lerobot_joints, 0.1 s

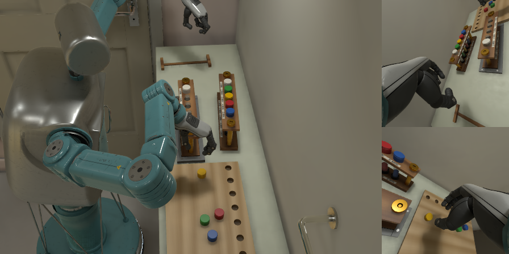R joints 131 41 -93 132 80 -99 106, 457 -154 142, 0 0 -100, 95 -31 0, 37, tips 15 21 124, 21 72 126, 4 72 125. L joints 142 75 -101 100 113 -78 -13, 498 355 211, 0 0 -100, -76 65 0, 19, tips 17 -23 106, 17 -71 107, 6 -43 75. Torso joints 189. Base. Camera 367 -965 1066, 6 70 -72, 100 -8 0
{"right_j1.pos": 130.6, "right_j2.pos": 40.5, "right_j3.pos": -92.9, "right_j4.pos": 131.6, "right_j5.pos": 79.7, "right_j6.pos": -98.8, "right_j7.pos": 106.2, "right_grip.pos": 38, "right_thumb_x.pos": 14.9, "right_thumb_y.pos": 20.7, "right_thumb_z.pos": 124.3, "right_index_x.pos": 21.4, "right_index_y.pos": 72.4, "right_index_z.pos": 125.6, "right_middle_x.pos": 4.4, "right_middle_y.pos": 72.4, "right_middle_z.pos": 125.1, "left_j1.pos": 141.9, "left_j2.pos": 74.8, "left_j3.pos": -101.0, "left_j4.pos": 99.7, "left_j5.pos": 113.2, "left_j6.pos": -77.7, "left_j7.pos": -12.8, "left_grip.pos": 20, "left_thumb_x.pos": 17.5, "left_thumb_y.pos": -23.2, "left_thumb_z.pos": 105.9, "left_index_x.pos": 16.9, "left_index_y.pos": -70.6, "left_index_z.pos": 107.2, "left_middle_x.pos": 6.5, "left_middle_y.pos": -43.5, "left_middle_z.pos": 74.5, "t1.pos": 189.4, "forward.pos": 0.0, "left.pos": 0.0, "turn_left.pos": 0.0}

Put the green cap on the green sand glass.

{"right_j1.pos": 129.4, "right_j2.pos": 50.9, "right_j3.pos": -96.0, "right_j4.pos": 135.6, "right_j5.pos": 75.4, "right_j6.pos": -97.5, "right_j7.pos": 102.8, "right_grip.pos": 38, "right_thumb_x.pos": 15.0, "right_thumb_y.pos": 20.4, "right_thumb_z.pos": 124.3, "right_index_x.pos": 21.4, "right_index_y.pos": 71.6, "right_index_z.pos": 125.6, "right_middle_x.pos": 4.5, "right_middle_y.pos": 71.9, "right_middle_z.pos": 125.0, "left_j1.pos": 141.8, "left_j2.pos": 74.8, "left_j3.pos": -101.1, "left_j4.pos": 99.8, "left_j5.pos": 113.1, "left_j6.pos": -77.6, "left_j7.pos": -12.8, "left_grip.pos": 19, "left_thumb_x.pos": 18.1, "left_thumb_y.pos": -23.2, "left_thumb_z.pos": 105.9, "left_index_x.pos": 17.0, "left_index_y.pos": -70.7, "left_index_z.pos": 107.2, "left_middle_x.pos": 6.5, "left_middle_y.pos": -43.5, "left_middle_z.pos": 74.6, "t1.pos": 190.2, "forward.pos": 0.0, "left.pos": 0.1, "turn_left.pos": 0.0}
